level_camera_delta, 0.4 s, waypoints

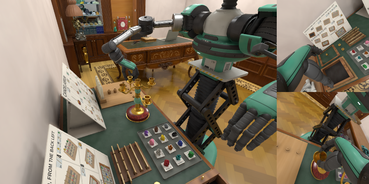R -50 382 762, 0 100 1, 98 -1 20, 26, tips 15 26 125, 24 66 126, 6 68 125, -10 40 64, -21 39 58. L 263 264 242, 0 100 -1, 91 0 40, 96, tips 15 12 123, 21 -106 124, 4 -106 125, -13 -107 122, -28 -104 102. Base. Camera 579, 0 53 85, 100 0 0

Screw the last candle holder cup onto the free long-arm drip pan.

R500500500500584501482t501507498i499495498m500496499r500500496l500501498 L500499501501500500500 B500500500
